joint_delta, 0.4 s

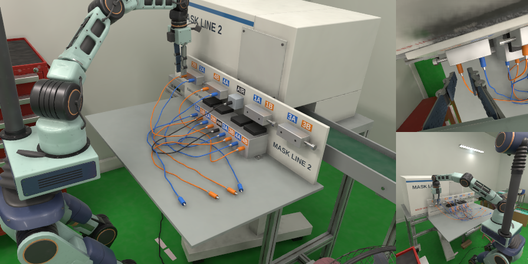R joints -46 54 -39 50 30 79 17, 612 327 176, 9 1 -100, 0 -100 -1, 30. Torso joints 295. Base. Camera -151 -991 696, 48 73 -48, 85 -53 5

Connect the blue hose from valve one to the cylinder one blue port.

R429377432739482422518500 B500500500
